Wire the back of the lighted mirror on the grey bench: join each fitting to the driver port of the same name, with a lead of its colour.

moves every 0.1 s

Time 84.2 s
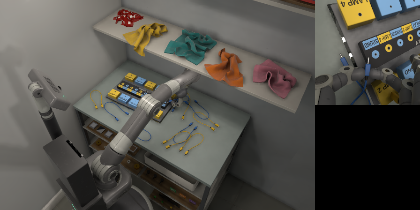C548 R526835561458591504449473582005t500484657i530601674m500512659r470607671e492760483

Ri500511493r500507495
Ri500510493r500508494
Ri500509493r500510493
Ri500510492r500509493
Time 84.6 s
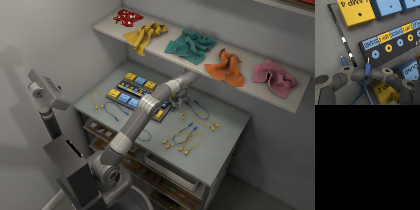C548 R526835561458591504449473582005t500484657i530613666m500512659r470615665e492760483

Ri500510492r500508493
Ri500509493r500506495
hold
hold
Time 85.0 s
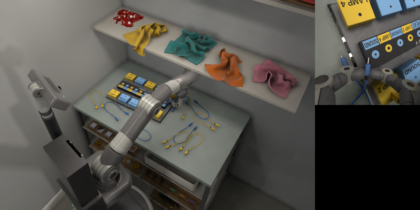C548 R526835561458591504449472582005t500484657i530624657m500512659r470624658e492760483

hold
R500499500502502495500
R499498501503504490500
R497496501506505485500e471464485
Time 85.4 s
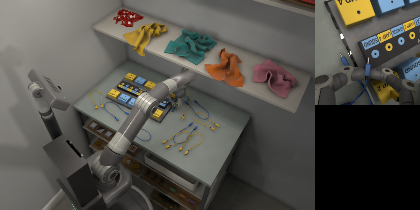C548 R526835561465593507450475583005t500484657i530626656m500512659r470625657e489754481

R498497501507507480500
R497491499508508477500
R495487499509507475500
R493485498509506474500
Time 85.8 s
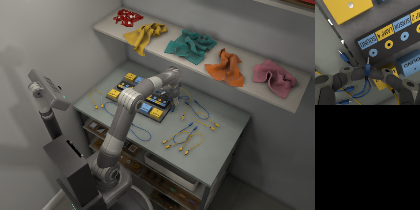C548 R526831561503598522452483586005t500484657i530626656m500512659r470625657e471737471

R489482496508507475500
R485480496508508476500
R482480498506508477500
R480481500504507479500
